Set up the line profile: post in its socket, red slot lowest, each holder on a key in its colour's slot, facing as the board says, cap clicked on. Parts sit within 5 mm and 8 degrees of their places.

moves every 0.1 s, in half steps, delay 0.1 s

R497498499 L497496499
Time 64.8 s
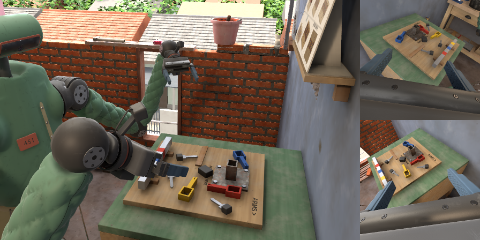C526 R495594397557553563575499433110e396667332 L508605570530541414405502468110e445695647

L497498499
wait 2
Re498500505 Le494498496
hold
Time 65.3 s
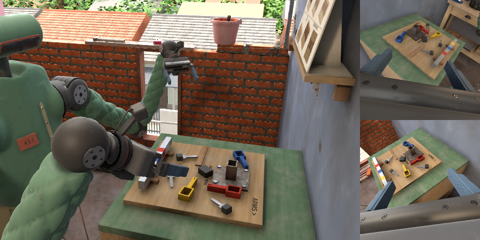C526 R495594397557553563575499433110e396667332 L508606570530541414405501468110e445695647

Re493498505 Le490498491
Re494500506 Le488500491
R497498499e494496506 Le488496489
Re491498505 Le486498490
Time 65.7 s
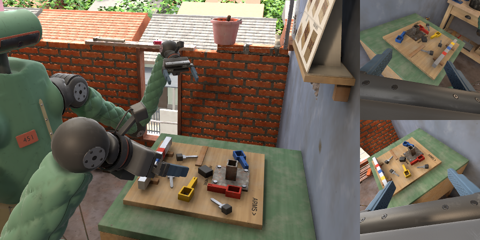C526 R495594397557553563575499433110e395666332 L508605570530541414405501468110e443694645

Re491494505 Le486496490
Re489494506 Le483496489
Re487492507 Le481494488
Re486492507 L496498499e480494486
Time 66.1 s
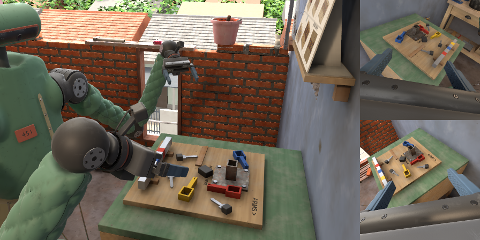C526 R495595397557553563575499433110e392664333 L508605570530541414405501468110e439694643

Re486490509 Le478492485
Re486490509 Le477490483
Re484488510 L497498499e474488481
R496500499e482488508 Le474488481
